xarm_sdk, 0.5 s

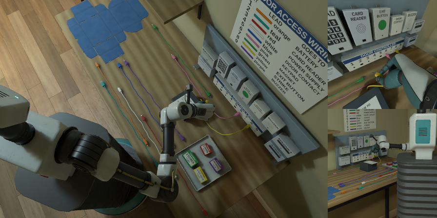R 434 -488 128, 58 4 -82, 8 -100 1, 1, tips 18 35 124, 16 56 125, 6 45 63, -10 43 56, -22 41 51. Base. Camera -32 -498 1216, 32 16 -93, 34 -94 -5
arm.set_servo_cartesian([433.7, -488.5, 128.1, 179.6, -35.4, 4.6])
arm.set_gripper_position(6)
arm.move_thumb(18.5, 34.9, 124.5)
arm.move_index(16.0, 56.3, 125.4)
arm.move_middle(6.3, 44.7, 62.5)
arm.move_ring(-10.2, 43.2, 56.0)
arm.move_little(-21.9, 41.3, 50.8)
base.move(0.0, 0.0, 0.0)

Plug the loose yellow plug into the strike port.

arm.set_servo_cartesian([332.6, -595.2, 121.6, 170.4, -34.5, -22.3])
arm.set_gripper_position(1)
arm.move_thumb(20.1, 62.9, 111.5)
arm.move_index(21.5, 29.3, 111.9)
arm.move_middle(6.3, 44.3, 63.1)
arm.move_ring(-10.7, 42.7, 55.6)
arm.move_little(-21.5, 41.1, 51.0)
base.move(0.1, 0.1, 0.0)
